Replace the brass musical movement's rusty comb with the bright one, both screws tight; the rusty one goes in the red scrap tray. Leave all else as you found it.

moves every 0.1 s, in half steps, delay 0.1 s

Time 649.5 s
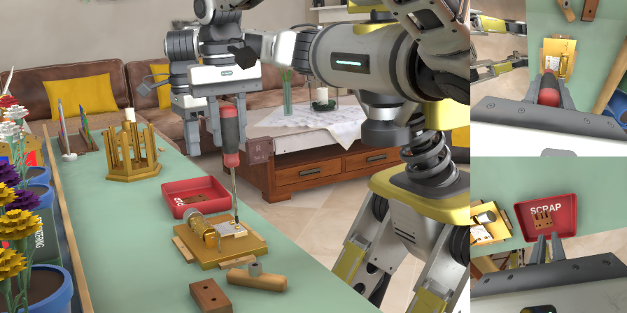C516 R474570515500600500464500593013e482517587 L495553463500600500402500478029e538478409

L499514502
L500518500
L501518498500520500500
L501520498500554500500
R498502499501498498500 L498518499501580498500
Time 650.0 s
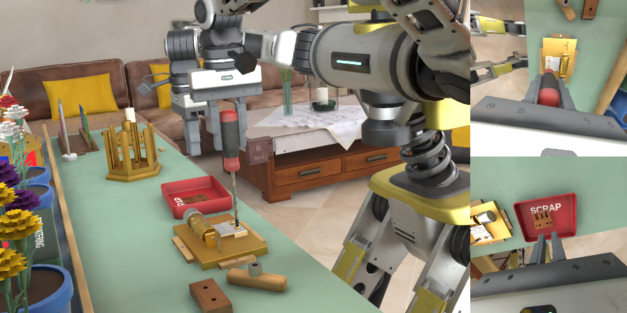C516 R474570516500600500464500593013e482516587 L495555463500600500401500483029e537479409

L497514501499588497500
R500500500500500500500 L500510500500588500500
L501510498502590501500
L501508498502590501500
L500508500500590500500
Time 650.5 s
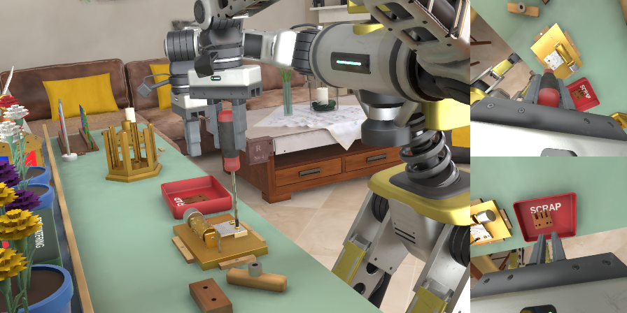C516 R474570516500600500463500593013e482517587 L495555463500600499418500558029e534486405

L497508501501590498500
L497510501501590498500
R498500499 L498508499503588499500
L500508500502588501500
L500510500502590501500
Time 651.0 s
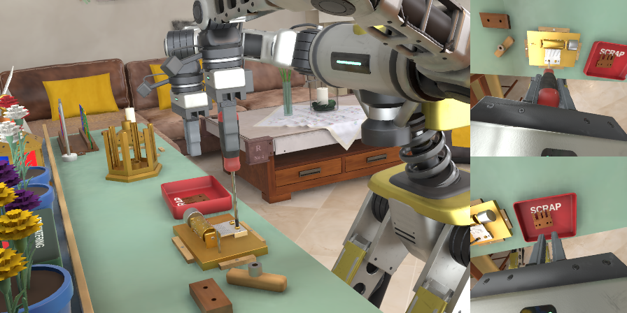C516 R474570516500600500463500593013e482517587 L494555463501600499487501599029e531493403

L498510499503590499500
L498508499503590499500
L497508501503590499500
L502508501502590501500
L502510501502590501500
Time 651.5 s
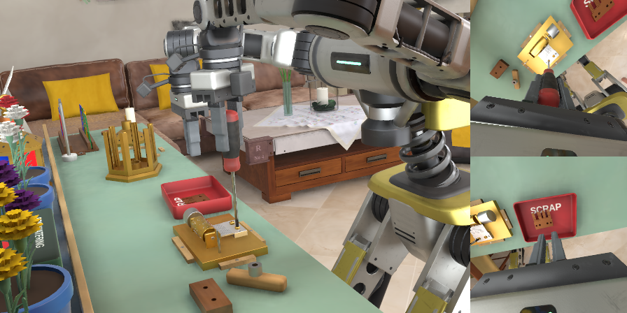C516 R474570515500600500463500593013e482517587 L494555463501600499565501576029e529499401

L500510500503590499500
L496508498504588497500
L500508500503588499500
L500510500503590499500
L498510504501590498500
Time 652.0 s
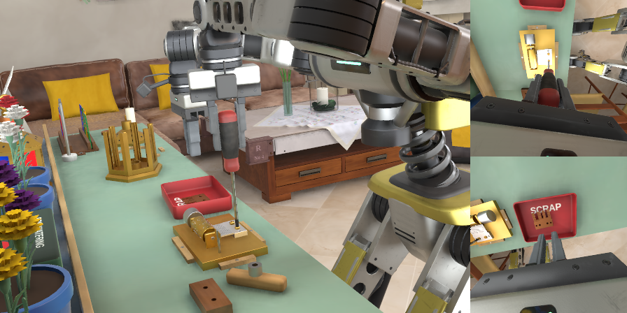C516 R474570515500600500463500593013e482517587 L494555463500600499600500504029e527504399

L499510502501590498500
L500510500503590499500
L502510501503590499500
L501508503501590498500
L499508502501590498500
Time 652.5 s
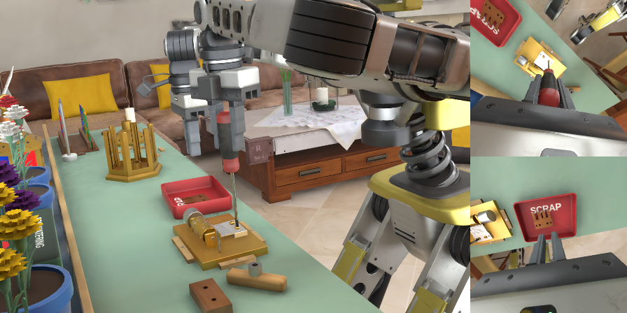C516 R474570515500600500463500593013e482517587 L494555463500600499570500429029e526509399

L502508501501590498500
L501508498503590499500
L500510500501590498500
L500510500501592498500
L500510500501580498500
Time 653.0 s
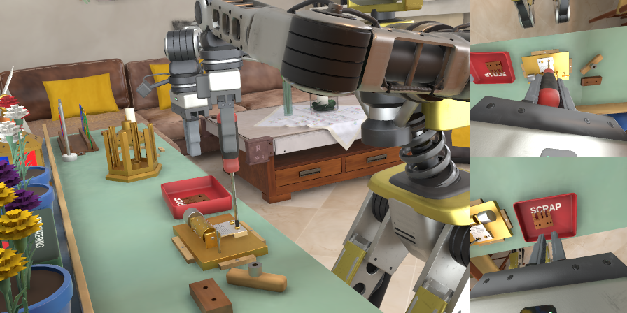C516 R474570515500600500463500593013e482516587 L494555463500600500496500400029e525514399

L500510500501556498500
L502510501500540500500
L502510501500534500500
L502510501500534500500
L498510499501534498500
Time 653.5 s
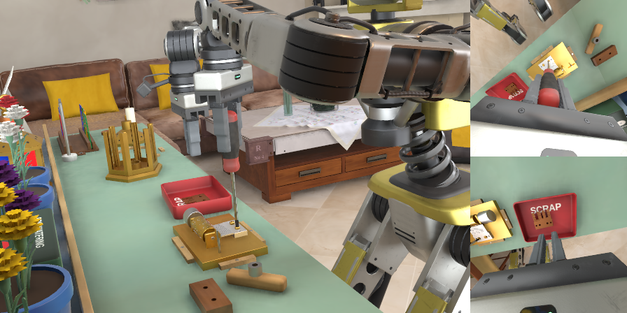C516 R474570516500600500463500593013e482517587 L494555463500600500451499413029e524516400

L498510499501528498500
hold
hold
L502510501500496500500e504490497
L500510500500488500500e506480496
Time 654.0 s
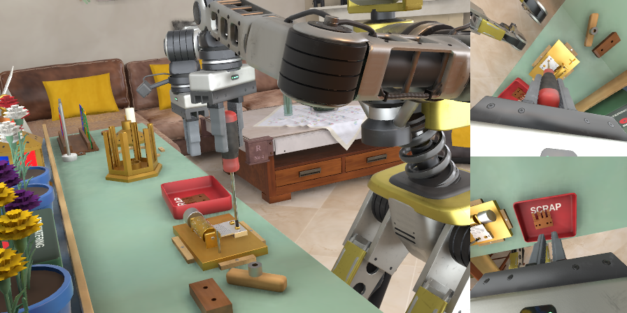C516 R474570515500600500463500593013e482517587 L494555463500600500438500422029e524516400

Le506484496
Re502492501
L502510501500498500500
hold
hold
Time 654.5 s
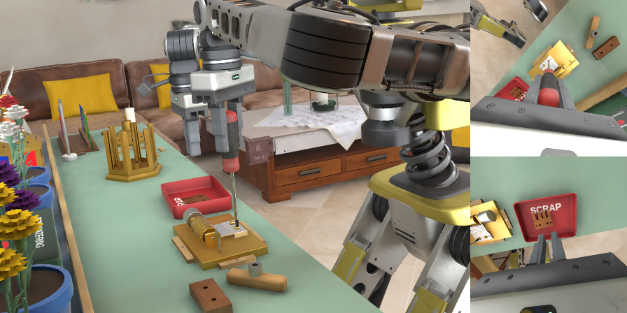C516 R474570515500600500463500593013e482515587 L494555463500600499442499418029e525512399

L500506500
L498500499501498498500
L498492499501490498500
L500484500500476500500
L500484500500450500500
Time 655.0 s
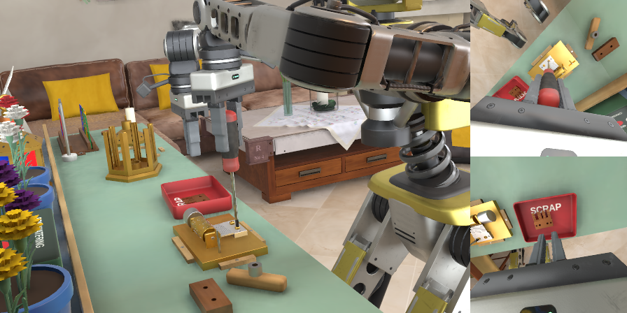C516 R474570515500600500463500593013e482516587 L494554463501600500445500416029e525512400

L500492500500422500500
L499498497500404500500
L503500499499394502500
L502500501499392502500
L501500498502392501500e510476498
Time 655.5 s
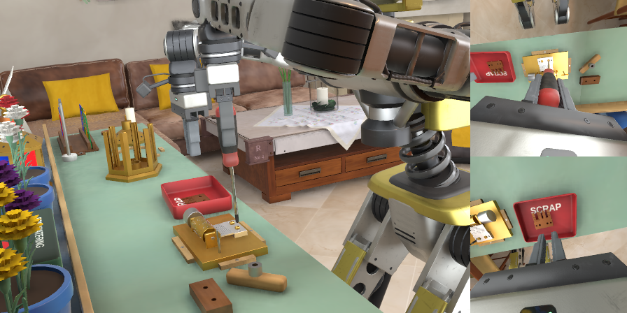C516 R474570515500600500463500593013e482515587 L494552463501600500505499400029e526508400

L502502496502392501500
L498502499500394500500
L500502500500394500500
L499500497500392500500
L499500497500390500500e510474503
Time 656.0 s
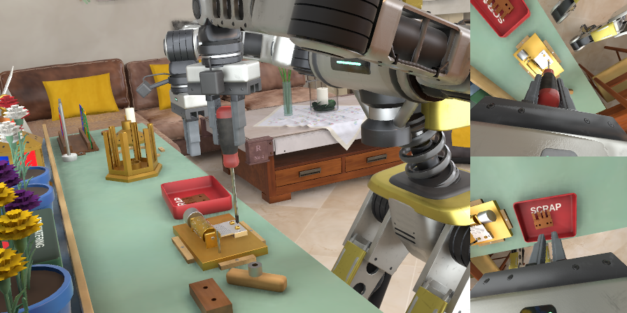C516 R474570515500600500463500593013e482515587 L494553463500600500591500460029e528503400

L500500500500390500500
L502500501499394502500
L503502499499402502500
L500502500500426500500
L500500500500452500500
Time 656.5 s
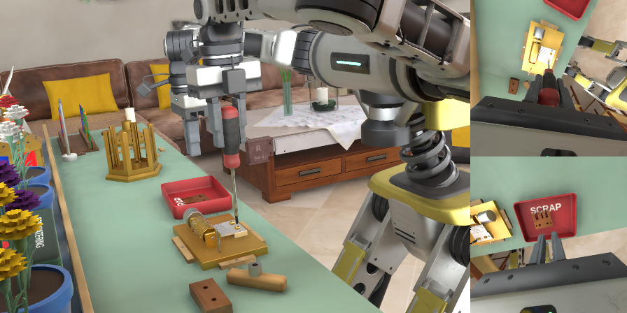C516 R474570515500600500463500593013e482515587 L495553463500600500584500554029e530497400

L500498500500476500500
L500500500
hold
hold
hold
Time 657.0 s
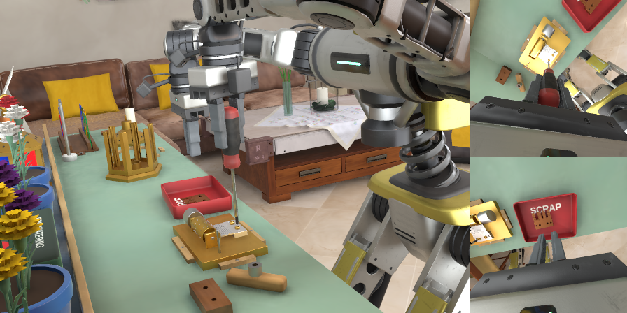C516 R474570515500600500463500593013e482515587 L495553463500600500569500572029e531496401

L500504500
L500510500
L500516500
L499520502500506500500
L500520500500536500500
L498518499501570498500
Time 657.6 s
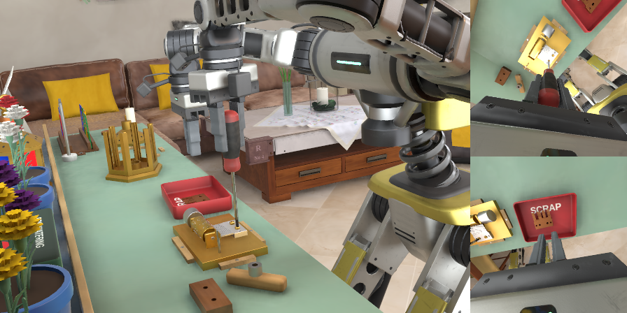C516 R474570515500600500463500593013e482515587 L495555463500600500571500571029e530496401

L498516499501584498500
L498512499501586498500
L502510501500588500500
L502510501500588500500
L500508500501588498500
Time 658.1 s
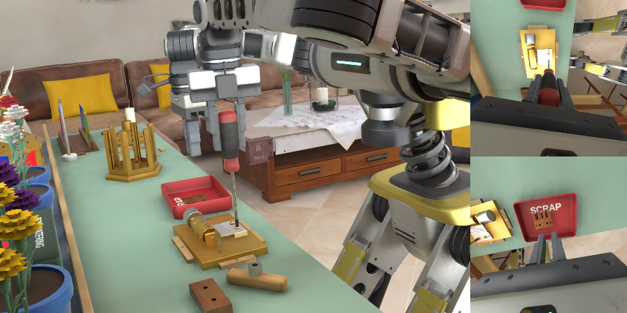C516 R474570516500600500463500593013e482516587 L494555463500600499600500506029e528501400

L501508498501588498500
L501508498501588498500
L501510498501588498500
L500508500499588497500
L500508500499590497500
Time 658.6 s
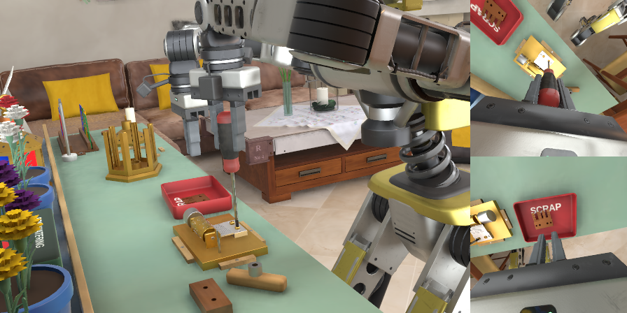C516 R474570515500600500463500593013e482515587 L494555463499600500574500432029e527507399

L500500500500500500500
hold
hold
hold
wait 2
L500500500500502500500
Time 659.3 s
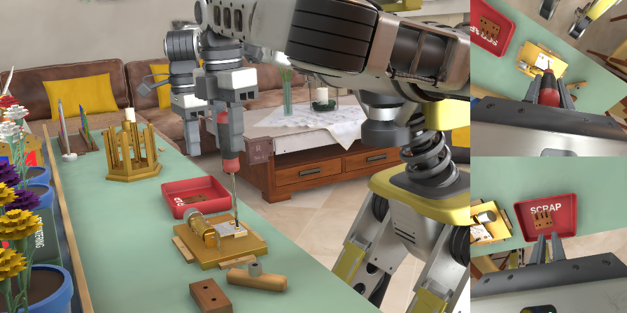C516 R474570515500600500463500593013e482515587 L494555463500600500562500422029e526508399

L500500500500504500500
L500500500500504500500
hold
hold
L500496500
